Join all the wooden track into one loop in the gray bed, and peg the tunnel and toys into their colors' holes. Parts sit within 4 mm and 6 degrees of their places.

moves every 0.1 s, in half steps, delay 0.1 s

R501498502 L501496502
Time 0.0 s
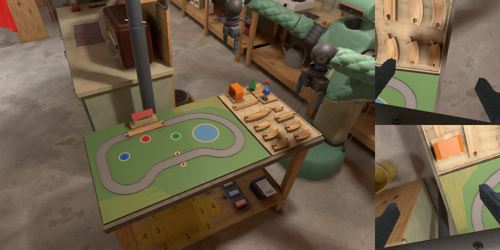C543 R554662577500600500534500406110e589627697 L626672474500600500534500406110e740638423

B500501499
B499505497
B498510494
B497515491
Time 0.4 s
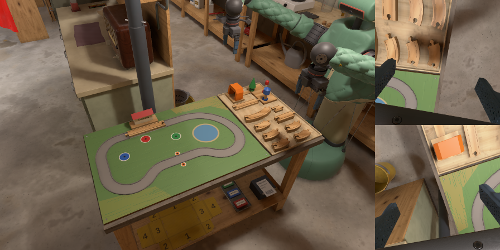C543 R554662577500600500533500406110e589627697 L625672474500600500534500406110e740638423

B496519488
B496525484
B495529482
B494534479
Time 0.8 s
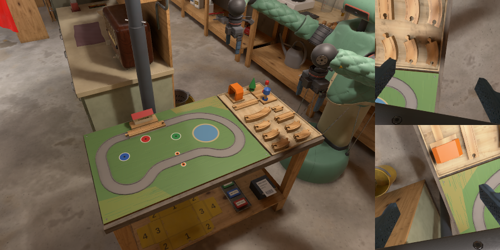C543 R557662577500600500530500405110e596627695 L625672470500600500530500405110e737638416

B493538476
B493542473
B493546472
B492549470
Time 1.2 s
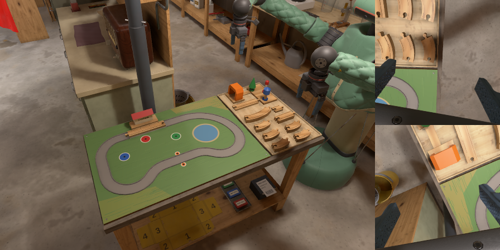C543 R563662576500600500523500403110e610627691 L623672465500600500523500403110e731638403

B491552467
B491556465
R503496503 B491558464
B490561462
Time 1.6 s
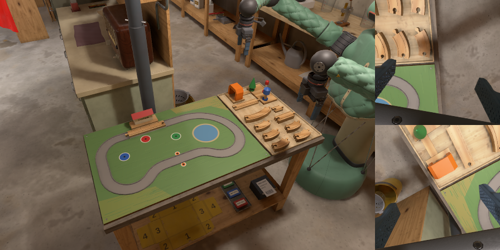C543 R571662574500600500513500401110e629627684 L619672457500600500513500401110e721638385

B490562462
B490564460
B490564459
B490566459
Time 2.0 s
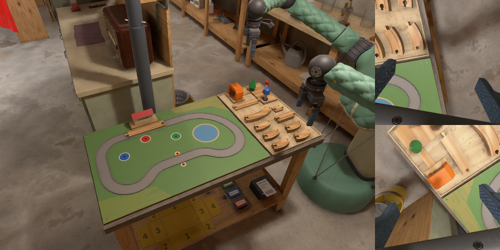C543 R580662570500600500501500400110e650627673 L614672449500600500501500400110e707638366

B490565460
B490567458
B490565459
B490565460
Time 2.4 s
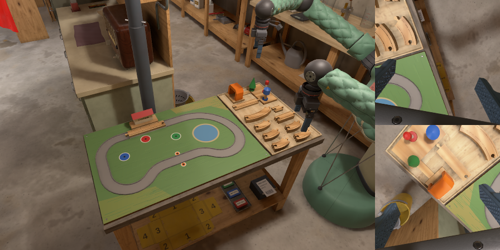C543 R589662565500600500489500401110e671627659 L608672441500600500489500401110e690638347

B490564460
B490561461
B490561462
B491558464
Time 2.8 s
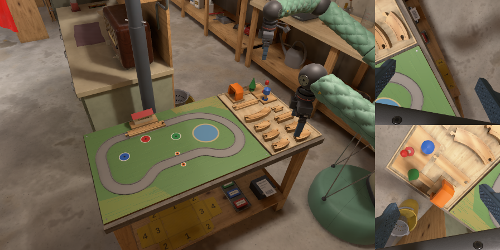C543 R597662560500600500477500403110e690627644 L601672434500600500477500403110e672638332

B492553467
B492552468
B492549469
B492545471
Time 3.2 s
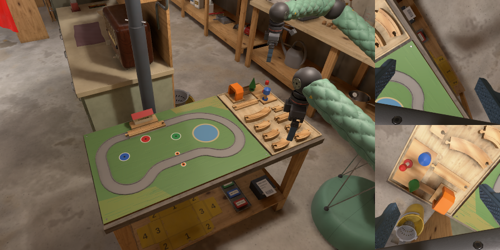C543 R603662555500600500468500405110e704627628 L595672429500600500468500405110e654638319

B493540475
B494537477
B494533480
B495528483
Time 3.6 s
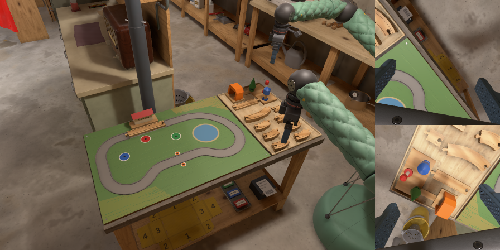C543 R608662550500600500461500408110e715627616 L590672425500600500461500408110e640638312

B496523485
B497518488
B497514491
B498509495
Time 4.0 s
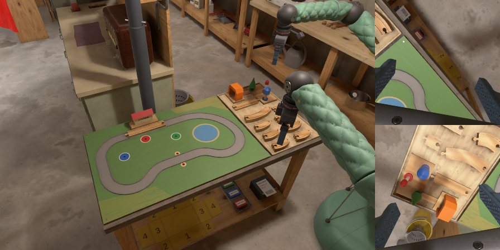C543 R610662548500600500457500410110e720627608 L587672424500600500457500410110e632638308

hold
B501502499
B502505498
B502508496
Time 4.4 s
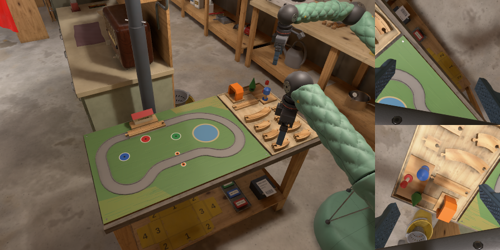C543 R610662547500600500456500410110e721627606 L587672424500600500457500410110e630638306

B503512495
B504516494
B505520492
B506524490
